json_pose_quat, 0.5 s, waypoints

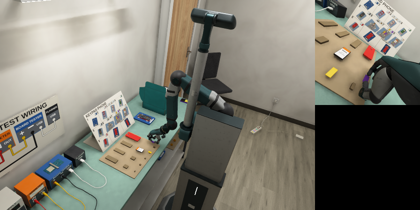R 13 420 28, -12 1 -99, 9 100 0, 10, tips 18 29 106, 17 65 108, 6 44 68. Base. Camera -1079 -72 1150, 76 34 -55, 46 -88 9
{"arm": {"position": [0.013, 0.420, 0.028], "rotation": [0.058, -0.046, -0.997, 0.000], "gripper": 0.010, "thumb": [0.018, 0.029, 0.106], "index": [0.017, 0.065, 0.108], "middle": [0.006, 0.044, 0.068]}, "base": [0.000, 0.000, 0.000]}

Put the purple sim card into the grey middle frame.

{"arm": {"position": [-0.003, 0.500, 0.200], "rotation": [0.057, -0.032, -0.998, -0.001], "gripper": 0.008, "thumb": [0.018, 0.031, 0.105], "index": [0.018, 0.064, 0.107]}}
